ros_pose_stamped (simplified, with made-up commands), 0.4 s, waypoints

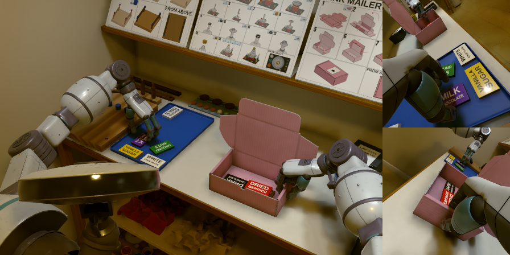R 819 -177 867, 0 15 -99, -2 99 15, 0, tips 21 51 153, 24 76 154, 9 56 78. L 833 435 866, -1 -1 -100, -1 100 -1, 61, tips 21 -17 153, 30 -99 155, 6 -99 155. Base. Camera -223 -468 1852, 69 44 -57, 54 -84 0
right_pose: {position: {x: 0.8188, y: -0.1772, z: 0.8673}, orientation: {x: -0.009, y: 0.997, z: 0.077, w: 0.000}}
right_gripper: {position: 0.0000}
right_thumb: {thumb_x: 0.0205, thumb_y: 0.0511, thumb_z: 0.1534}
right_index: {index_x: 0.0237, index_y: 0.0764, index_z: 0.1540}
right_middle: {middle_x: 0.0092, middle_y: 0.0560, middle_z: 0.0781}
left_pose: {position: {x: 0.8334, y: 0.4351, z: 0.8659}, orientation: {x: 0.003, y: -1.000, z: 0.004, w: 0.004}}
left_gripper: {position: 0.0608}
left_thumb: {thumb_x: 0.0211, thumb_y: -0.0175, thumb_z: 0.1532}
left_index: {index_x: 0.0303, index_y: -0.0986, index_z: 0.1546}
left_middle: {middle_x: 0.0057, middle_y: -0.0987, middle_z: 0.1545}
base: {forward: 0.0000, left: 0.0000, turn_left: 0.000}

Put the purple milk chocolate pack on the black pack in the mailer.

right_pose: {position: {x: 0.8191, y: -0.1770, z: 0.8625}, orientation: {x: -0.006, y: 0.997, z: 0.076, w: 0.000}}
right_gripper: {position: 0.0005}
right_thumb: {thumb_x: 0.0215, thumb_y: 0.0581, thumb_z: 0.1514}
right_index: {index_x: 0.0243, index_y: 0.0696, index_z: 0.1516}
right_middle: {middle_x: 0.0092, middle_y: 0.0559, middle_z: 0.0782}
left_pose: {position: {x: 0.8334, y: 0.4354, z: 0.8422}, orientation: {x: -0.020, y: -1.000, z: -0.002, w: 0.005}}
left_gripper: {position: 0.0612}
left_thumb: {thumb_x: 0.0212, thumb_y: -0.0177, thumb_z: 0.1532}
left_index: {index_x: 0.0303, index_y: -0.0984, index_z: 0.1546}
left_middle: {middle_x: 0.0058, middle_y: -0.0986, middle_z: 0.1545}
base: {forward: 0.0001, left: -0.0001, turn_left: -0.001}
